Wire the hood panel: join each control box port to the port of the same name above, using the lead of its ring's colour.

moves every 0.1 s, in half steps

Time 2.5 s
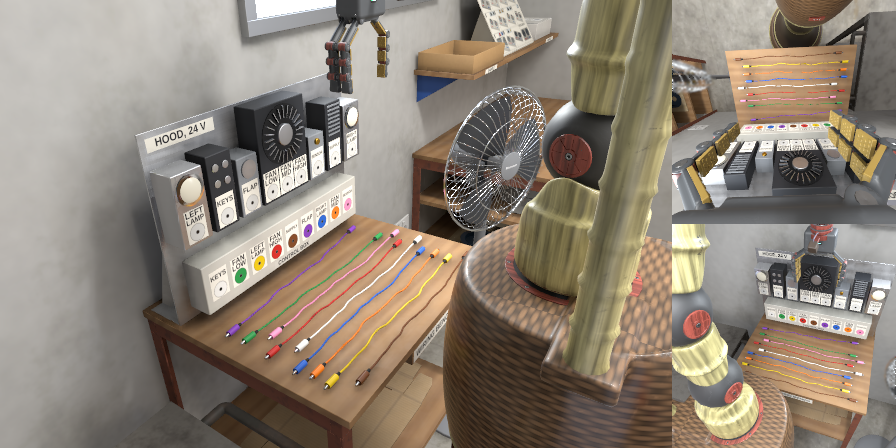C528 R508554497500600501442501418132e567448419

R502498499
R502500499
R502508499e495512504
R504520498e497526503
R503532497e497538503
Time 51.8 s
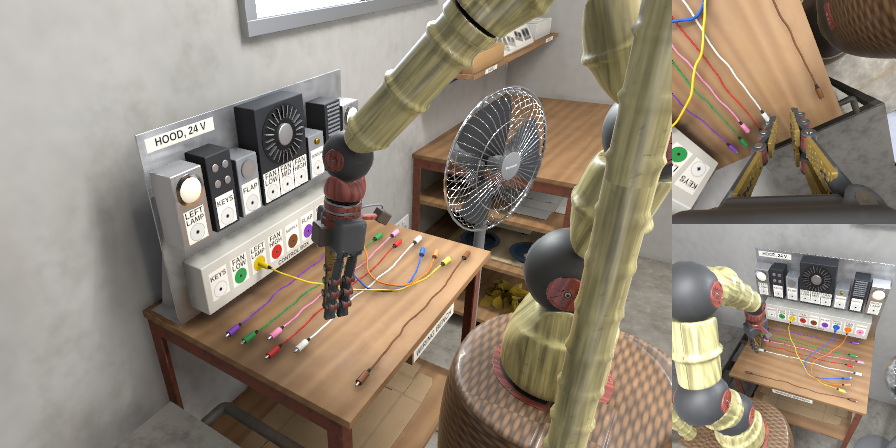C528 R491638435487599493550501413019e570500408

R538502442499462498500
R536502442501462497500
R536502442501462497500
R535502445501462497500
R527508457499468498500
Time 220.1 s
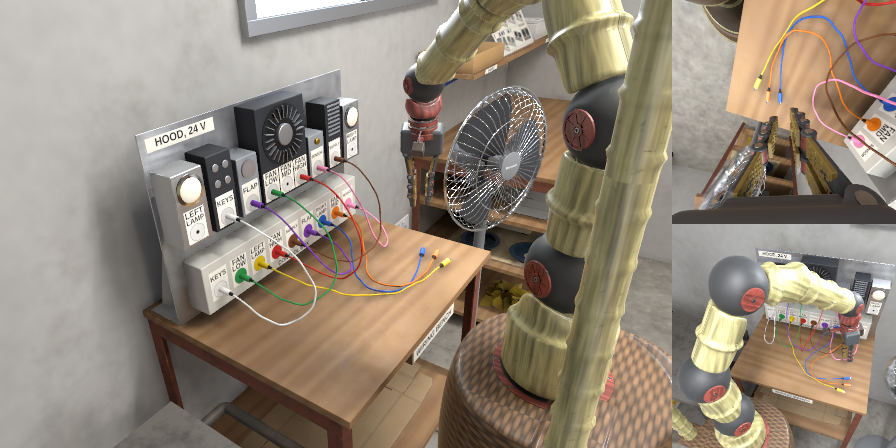C528 R543627522503599515403500524019e570501429

R545532473497540499500
R545534473496540502500
R542534472496538502500
R543532474498538501500
R541532475498538501500
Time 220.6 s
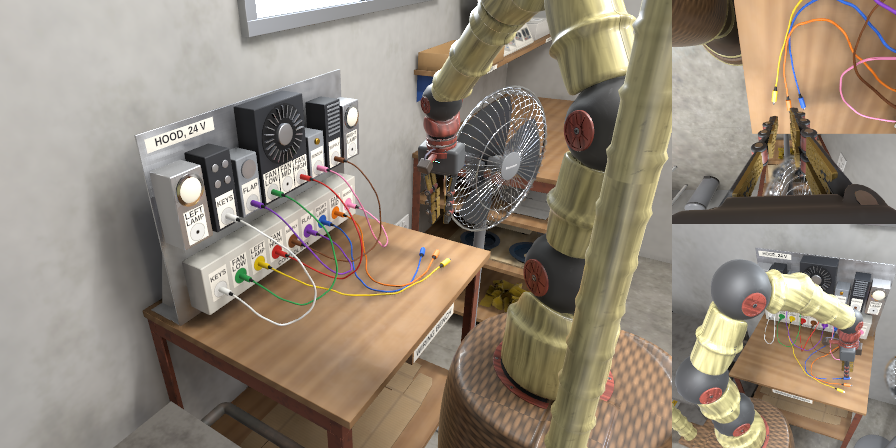C528 R555637516507599511417500556019e572502430

R532532479498534501500
R522530486500526500500
R511528491499516498500
R505524496499508498500
R499512498500504500500
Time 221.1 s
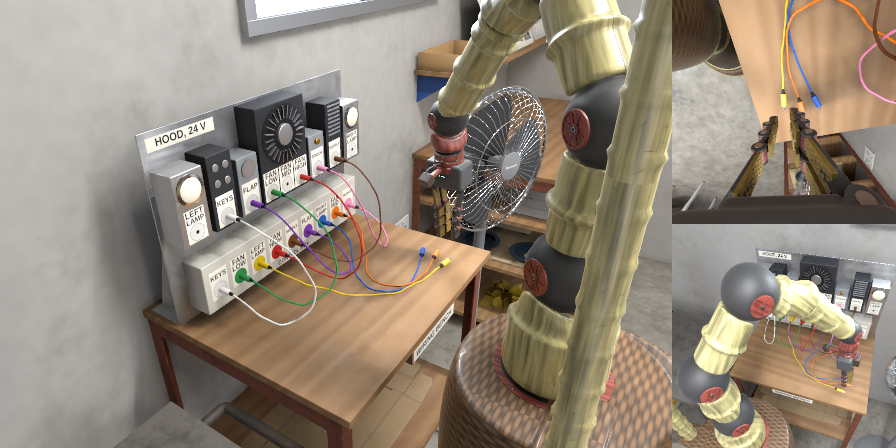C528 R558645514509599508428500570019e572504434

hold
hold
hold
R498510495
R493524490
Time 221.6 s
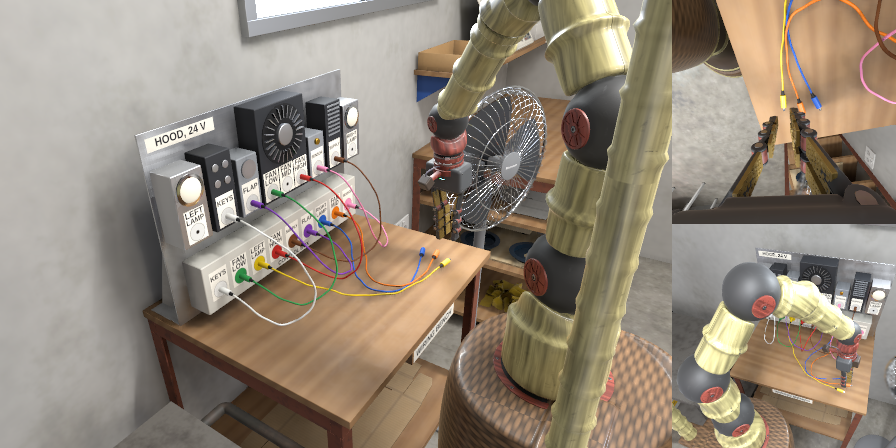C528 R558646513508599508429500570019e571505434

R488542483
R485550481
R487548482
R492538486
R494526492
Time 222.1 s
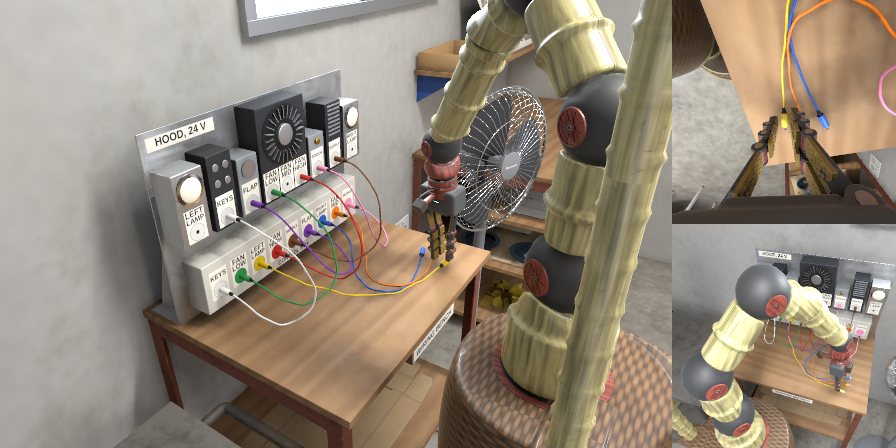C528 R555658510509599508429500570019e569509440

R498522495
R498516496
R498516496
R498512496
R500510496
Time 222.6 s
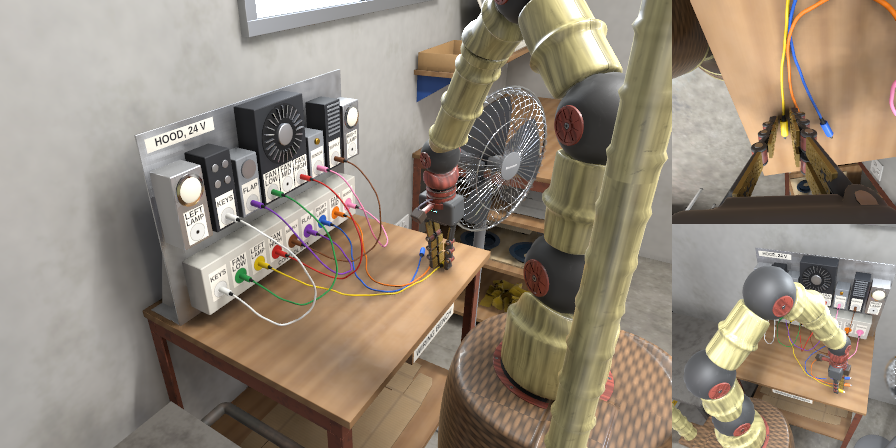C528 R554663510508599509429500570019e567511443

hold
hold
R501504497500500500481
hold
hold
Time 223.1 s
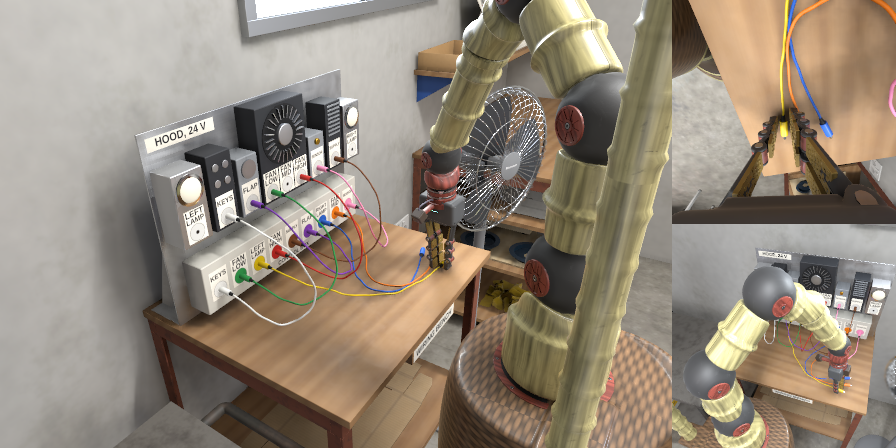C528 R554663510507599509429499570019e567511444

hold
hold
hold
hold
hold
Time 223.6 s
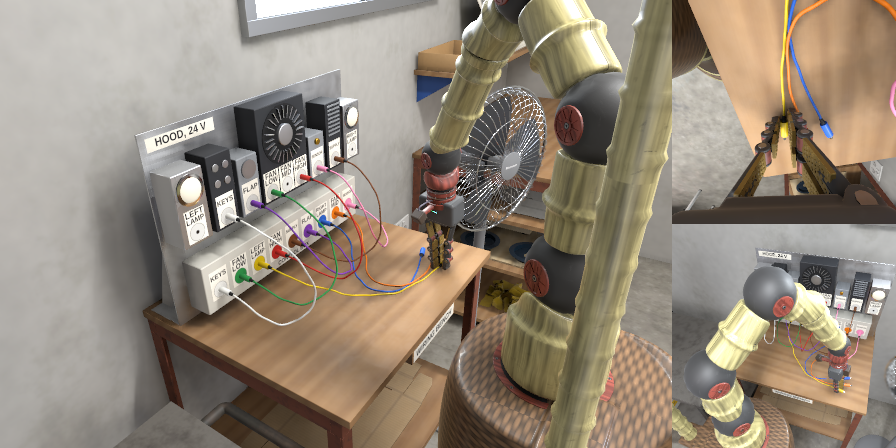C528 R554664510508599509429499570012e567511444

hold
hold
R502482495
R501464493499498498500
R492450486500494500500
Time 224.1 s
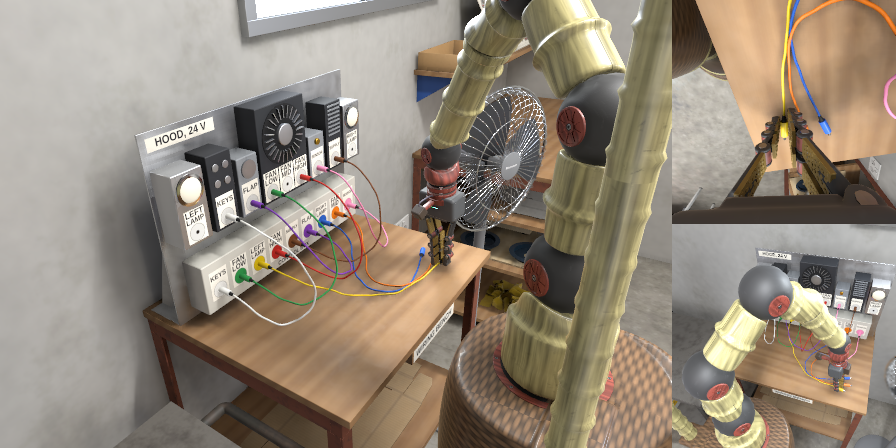C528 R554659509508599509428500569011e568510441

R483448472500490500500
R466450449502480499500
R450456428501470497500
R443460416499464498500
R439460413498464501500
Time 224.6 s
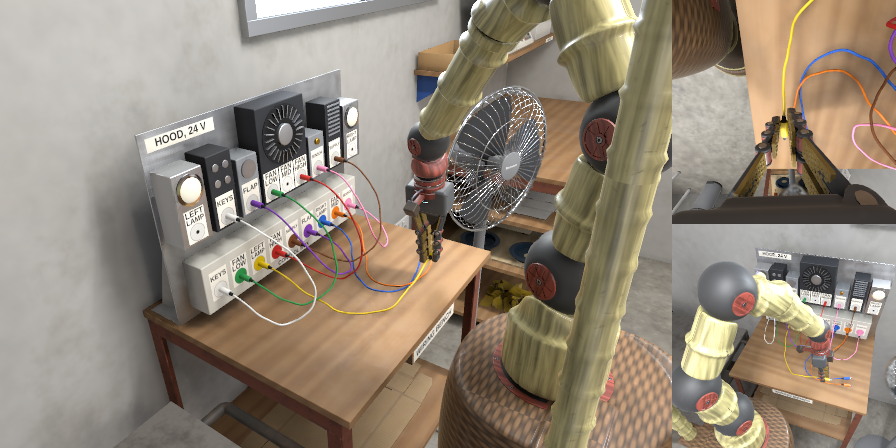C528 R543648493508599512414500551011e570503424

R440462410498464501500
R440462410500462500500
R439462411498462501500
R437460412499462503500
R436460415499462503500
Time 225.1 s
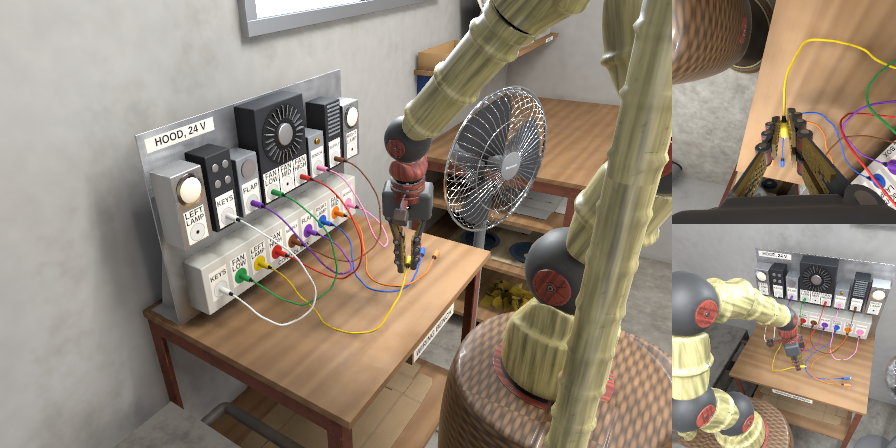C528 R527638470503599516402500520011e577500406

R434460420498462501500
R427458430498462501500
R419456440498460501500
R412452454498460501500
R408450465498462501500
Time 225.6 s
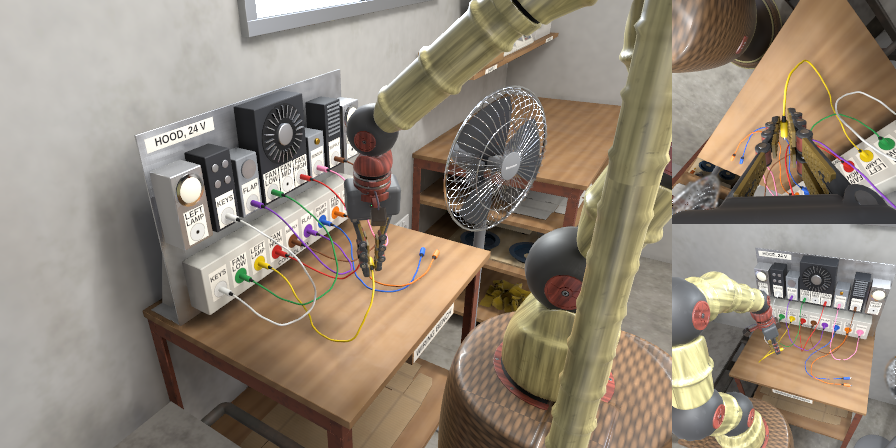C528 R506627454499598517401501485011e582498402

R404450471499462503500
R401448474499460503500
R402448476499460503500
R401448479499462503500
R401448479499462503500
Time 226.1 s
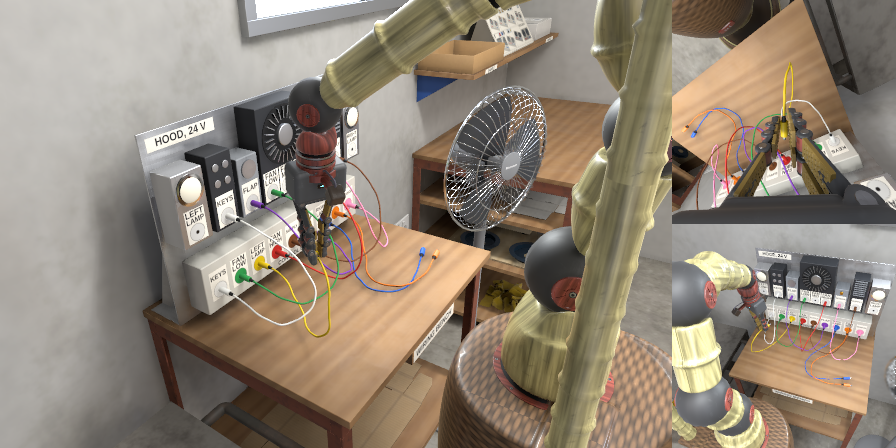C528 R480615447493598516412501453011e574497406

R399448479502462504500
R400452481502462504500
R402458487502462504500
R409470497499464503500
R417484506499468503500
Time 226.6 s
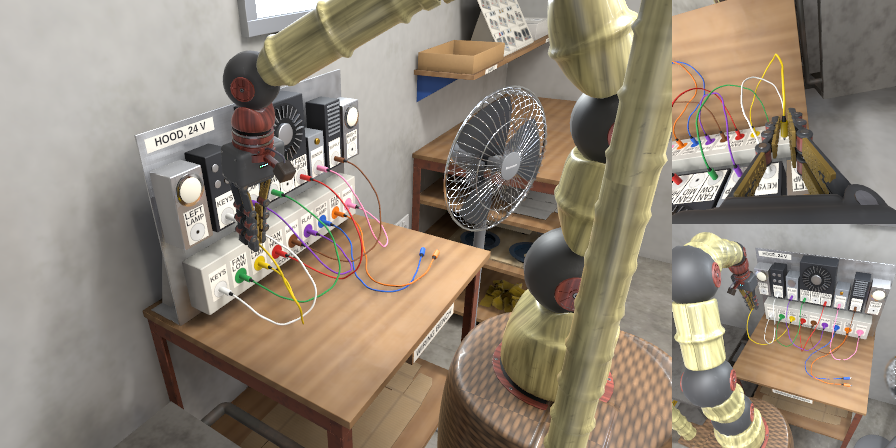C528 R455605444487598513432501426011e560498409

R425502523500474504500
R433518536502480504500
R447522539501488502500
R460516533
R473506523
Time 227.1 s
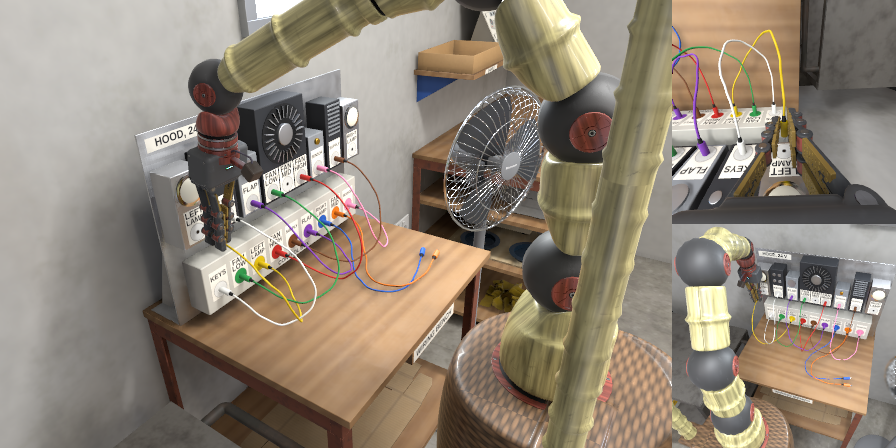C528 R439609452485598511442500418011e544502414

R484502514
R492498508
R496498506
hold
R502498504
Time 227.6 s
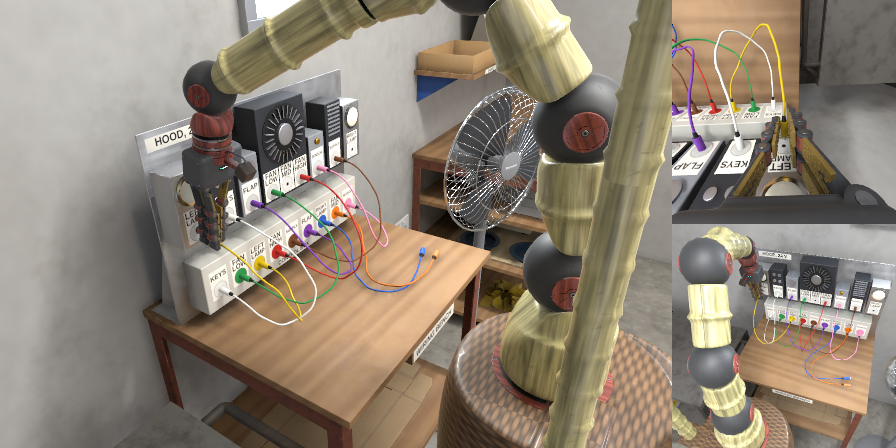C528 R437610453484598512442500419011e541503416

hold
R503496501
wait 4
R505496502
hold
R505496502
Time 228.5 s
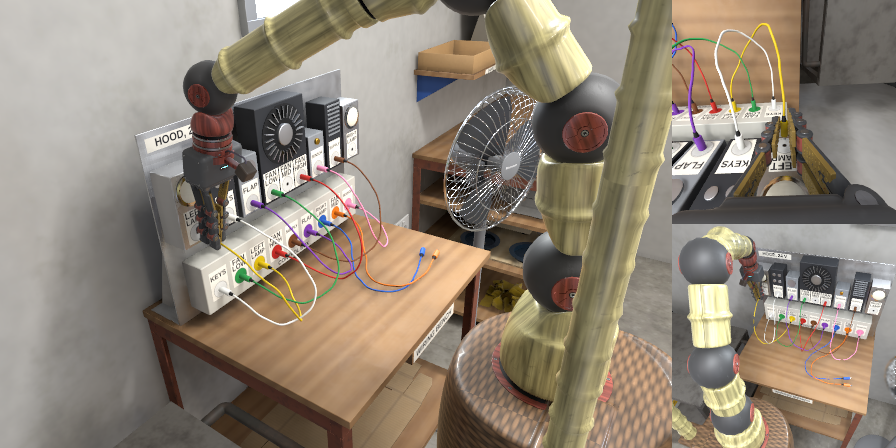C528 R437610454484598512442500419011e541503416

hold
hold
hold
R500496504
R494496507
R491496510
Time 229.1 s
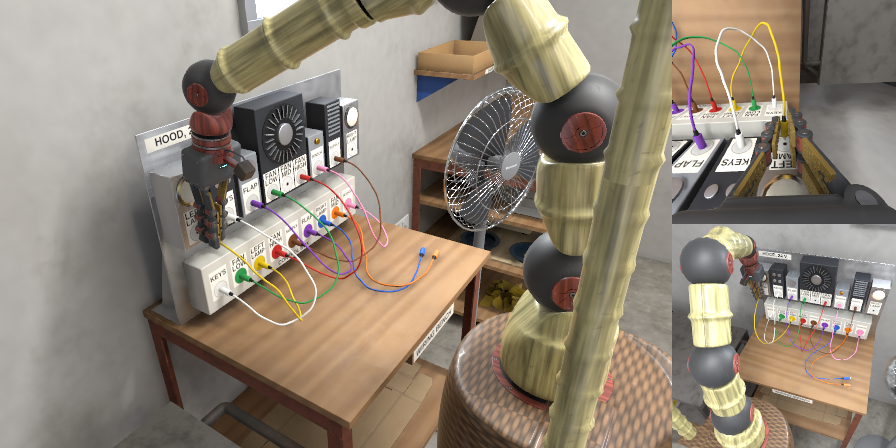C528 R436610455484598512442500419011e540504416

R491498510
R492496508
R494496507
R494492507501500502500
R494492507502500504500
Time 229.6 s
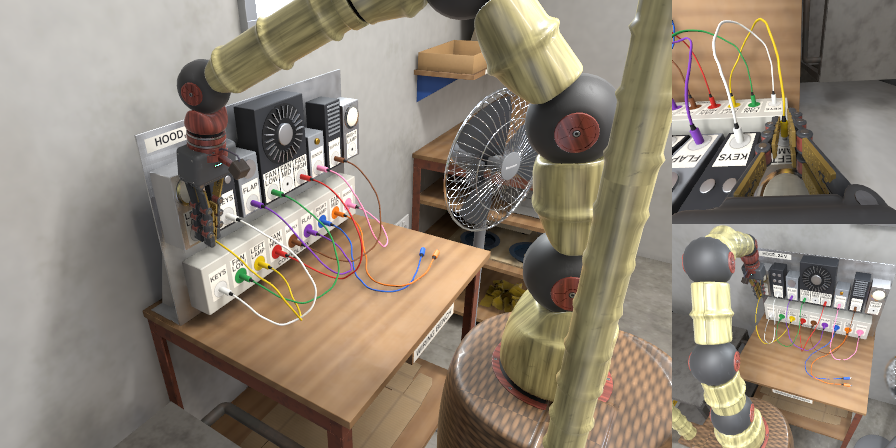C528 R434609456484598512442500418011e538504417

R491488509
R488486512502500505500
R485486515503500507500
R485488515
R488488512505502506500
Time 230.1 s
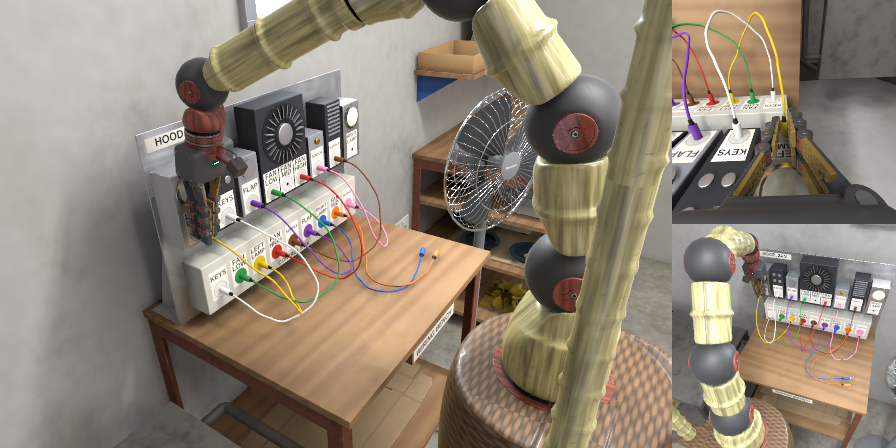C528 R432609457484598512442500418011e537505418

hold
hold
hold
hold
R498492505
R504496500503500507510
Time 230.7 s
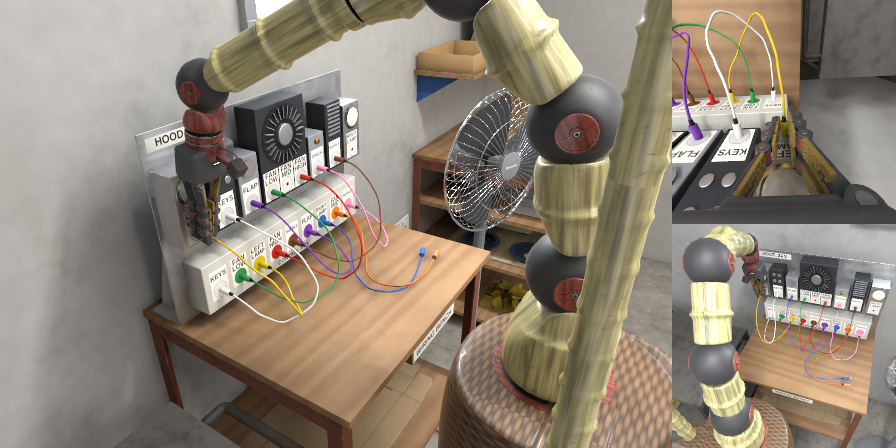C528 R432609457483598513442500419011e537505418

R506496499502500505508
R506496499
hold
hold
R505494498
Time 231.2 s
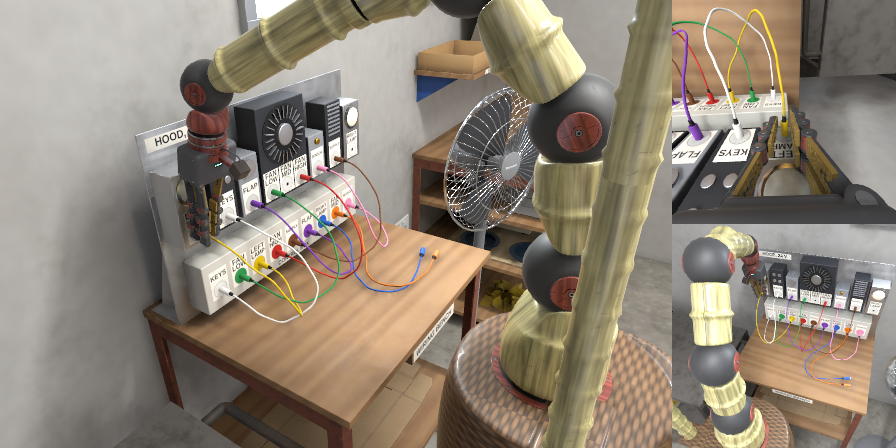C528 R432609457481597513442500419020e539504417

R505494498
R507488497
R513478494
R526462484
R538450477500502500500
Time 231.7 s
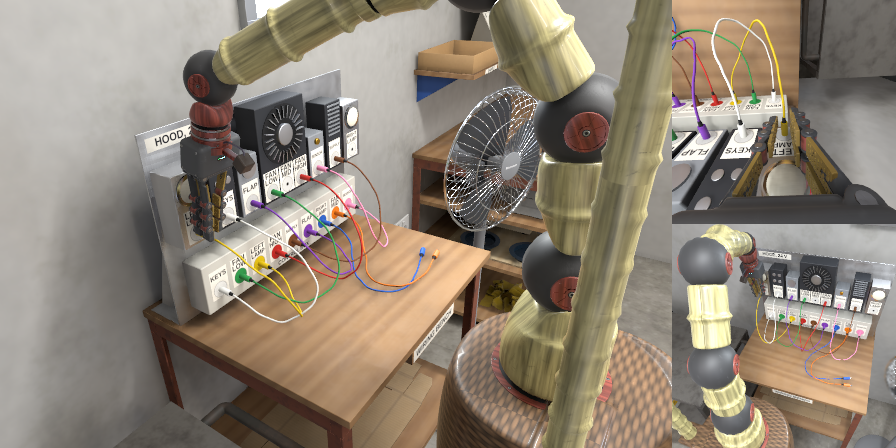C528 R436604455481597514442500419020e543502415

R547452477500506500500
R550468484499510498500
R554490504499514498500
R563506524499520498500
R578520542497526497500
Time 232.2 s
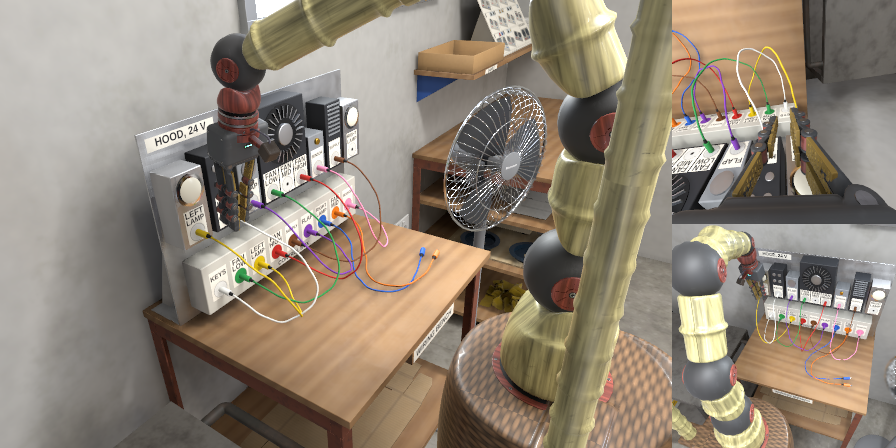C528 R450600455483597516432500427020e554499412

R589524552497530497500
R593530557499532498500
R591530558499532498500
R591530558498530496500
R591530558498530496500
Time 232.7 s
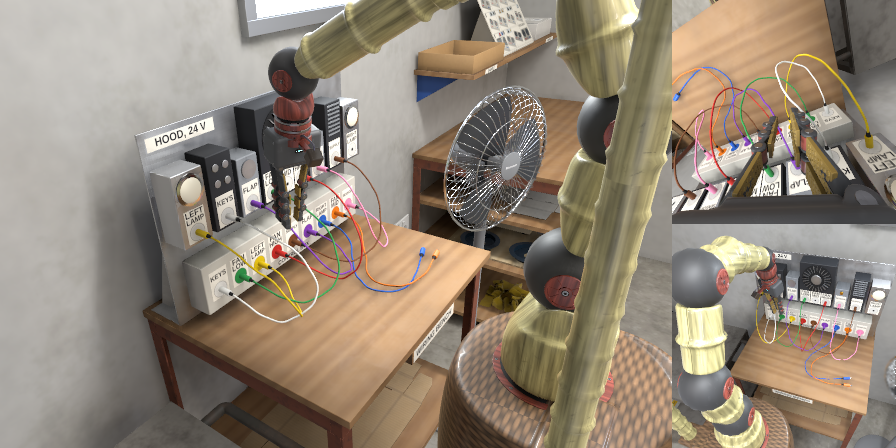C528 R473609470489598517415499448020e563498412

R592532560499532498500
R592532560499532498500
R591530558499532498500
R591532558498532496500
R590530559499530498500
